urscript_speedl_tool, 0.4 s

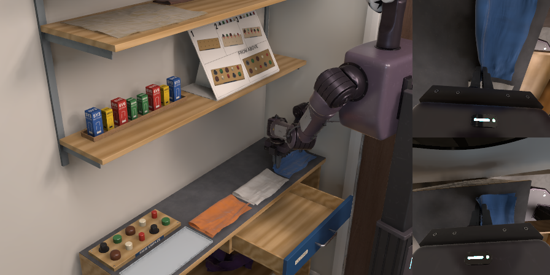R 433 1119 2070, 3 100 8, 76 3 -65, 4. L 305 1119 1923, 3 100 7, 76 2 -65, 4. Base. Camera 1966, -1 45 89, 100 1 0

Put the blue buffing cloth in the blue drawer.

speedl(in_tool([0.008, 0.050, -0.093, 0.16, 0.01, 0.01]), a=5) # right
rq_move(240) # right
speedl(in_tool([0.006, 0.049, -0.092, 0.17, -0.02, 0.02]), a=5) # left
rq_move(241) # left
set_base([0.000, 0.000, 0.000])
